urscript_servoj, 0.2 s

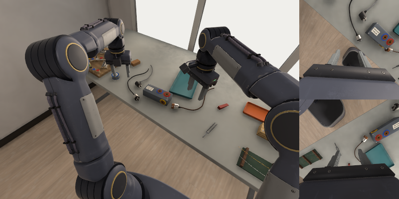R joints -39 48 -2 55 -14 89 72, 498 68 233, -1 0 -100, 54 84 0, 57. L joints 12 22 -9 71 -16 81 8, 474 432 205, -1 -1 -100, 45 -89 0, 57. Torso joints 444. Camera 42 39 655, 58 31 -75, 47 -88 0
servoj([-0.6799, 0.8372, -0.0375, 0.9655, -0.2412, 1.5608, 1.2494]) # right
rq_move(123) # right
servoj([0.2108, 0.3778, -0.1565, 1.2431, -0.2717, 1.4137, 0.1457]) # left
rq_move(122) # left
set_torso([0.444])

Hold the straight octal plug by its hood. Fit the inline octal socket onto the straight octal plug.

servoj([-0.6842, 0.9182, -0.0709, 0.9194, -0.2096, 1.5119, 1.4115]) # right
servoj([0.1875, 0.4166, -0.1792, 1.2633, -0.2580, 1.3605, 0.3123]) # left
